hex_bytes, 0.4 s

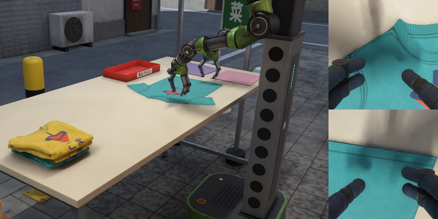R 273 549 2044, -3 100 -5, 96 1 -28, 45, tips 0 -31 146, 12 31 147, -12 31 146. L 93 549 1732, 3 100 5, -71 -1 71, 45, tips 0 32 146, 12 -30 147, -12 -30 147. Base. Camera 603, 1 35 94, 100 -4 0

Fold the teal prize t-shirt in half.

81C80B908800800800A4A80080080080080080080080080080F7EA90E8037F97F4A42800800800800800800800800800800800800
